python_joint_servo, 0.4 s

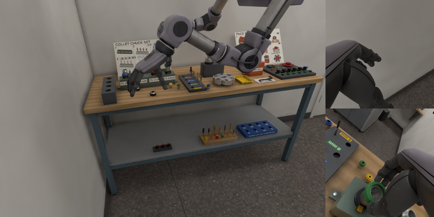R joints 0 44 92 81 -90 -89, 373 -418 963, 3 0 -100, -2 100 0, 39, tips 15 17 124, 23 71 125, 5 71 125, -12 43 56, -28 40 51. L joints 20 -3 102 -3 -85 -1, 569 255 1086, 0 0 -100, -100 0 0, 96, tips 15 12 123, 26 -105 124, 5 -106 125, -16 -106 122, -40 -102 103. Torso joints 635. Base. Camera 612 882 1357, -12 -86 -49, -98 17 -5
right.servo_j([0.003, 0.761, 1.611, 1.407, -1.564, -1.561])
right.gripper.move(0.039)
right.move_thumb(0.015, 0.017, 0.124)
right.move_index(0.023, 0.071, 0.125)
right.move_middle(0.005, 0.071, 0.125)
right.move_ring(-0.012, 0.043, 0.056)
right.move_little(-0.028, 0.040, 0.051)
left.servo_j([0.349, -0.050, 1.774, -0.048, -1.476, -0.011])
left.gripper.move(0.096)
left.move_thumb(0.015, 0.012, 0.123)
left.move_index(0.026, -0.105, 0.124)
left.move_middle(0.005, -0.106, 0.125)
left.move_ring(-0.016, -0.106, 0.122)
left.move_little(-0.040, -0.102, 0.103)
torso.move(0.635)
base.move(0.000, 0.000, 0.000)

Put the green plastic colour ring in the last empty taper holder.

right.servo_j([0.010, 0.738, 1.585, 1.383, -1.567, -1.583])
right.gripper.move(0.024)
right.move_thumb(0.017, 0.030, 0.122)
right.move_index(0.023, 0.065, 0.124)
right.move_middle(0.005, 0.063, 0.122)
right.move_little(-0.027, 0.040, 0.051)
